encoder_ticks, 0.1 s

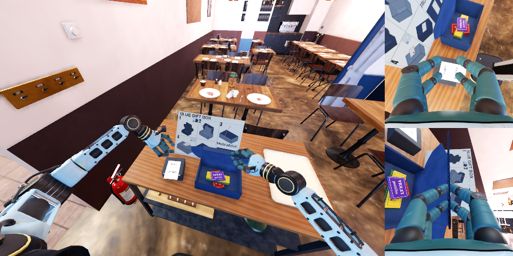R joints 6 43 -25 113 64 -30 1, 531 -118 252, 66 66 -36, 52 -5 85, 0, tips 19 -6 130, 19 6 131, -19 6 130, -19 -6 130. L joints 34 49 -33 93 87 -75 38, 521 202 237, 16 -59 -79, -97 -26 0, 26, tips 19 21 131, 19 -21 131, -19 -21 131, -19 21 131. Torso joints 813. Base. Camera 136 17 741, 74 13 -66, 18 -98 0
2120,2542,1769,3335,2774,1707,2054,0,19,-6,130,19,6,131,-19,6,130,-19,-6,130,2440,2607,1671,3111,3038,1191,2478,26,19,21,131,19,-21,131,-19,-21,131,-19,21,131,813,0,0,2048

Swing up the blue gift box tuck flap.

2162,2537,1779,3331,2784,1605,2124,0,19,20,112,19,-35,94,-19,-32,96,-19,33,96,2439,2608,1671,3113,3038,1192,2479,25,19,20,131,19,-21,131,-19,-21,131,-19,21,131,813,0,0,2048
